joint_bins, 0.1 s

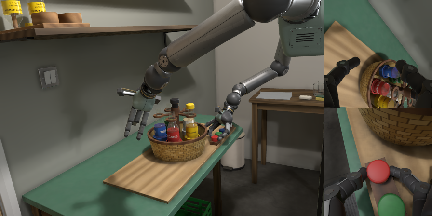R joints 9 33 -50 95 -31 -18 112, 421 -4 46, 28 67 -69, 92 -39 0, 30, tips 0 -24 144, 23 90 138, 0 24 146, -23 93 138. L joints 97 82 -123 97 -15 11 -132, 613 437 302, 67 -38 -64, 23 -71 66, 58, tips 0 38 145, 23 -101 131, 0 -37 147, -23 -102 129. Torso joints 919. Camera 106 1218 564, 43 -86 -26, -90 -42 -9

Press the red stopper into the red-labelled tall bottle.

128 129 129 130 127 127 129 30 128 128 128 128 126 129 128 128 128 128 127 128 128 128 128 128 128 128 128 118 128 128 128 128 128 128 128 128 128 128 128 128 128
